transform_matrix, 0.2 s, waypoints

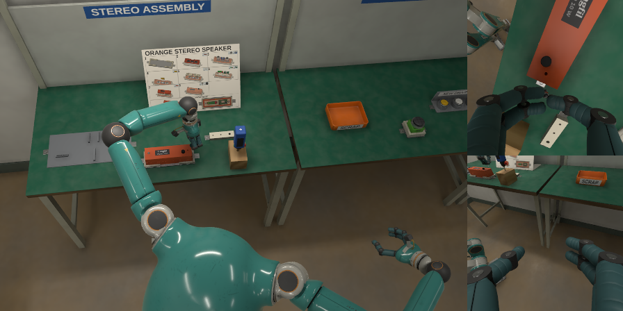R 428 -506 128, 47 67 -58, 82 -57 0, 62, tips 0 -40 145, 12 39 147, -12 39 147. L 519 323 82, -6 -8 -99, 60 79 -10, 1, tips 0 11 129, 12 -9 131, -12 -6 130. Base. Camera -320 -147 1591, 49 17 -86, 40 -91 5
right matrix: 0.333 0.819 0.467 0.428 0.478 -0.573 0.665 -0.506 0.813 0.002 -0.582 0.128; gripper: 0.062; thumb: 0.000 -0.040 0.145; index: 0.012 0.039 0.147; middle: -0.012 0.039 0.147
left matrix: -0.799 0.598 -0.059 0.519 0.601 0.795 -0.085 0.323 -0.004 -0.103 -0.995 0.082; gripper: 0.001; thumb: 0.000 0.011 0.129; index: 0.012 -0.009 0.131; middle: -0.012 -0.006 0.130
base: 0.000 0.000 0.000

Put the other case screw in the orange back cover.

right matrix: 0.333 0.819 0.467 0.428 0.479 -0.573 0.665 -0.506 0.812 0.002 -0.583 0.128
left matrix: -0.857 0.512 -0.053 0.504 0.515 0.853 -0.087 0.331 0.001 -0.102 -0.995 0.081; gripper: 0.000; thumb: 0.000 0.009 0.129; index: 0.012 -0.005 0.129
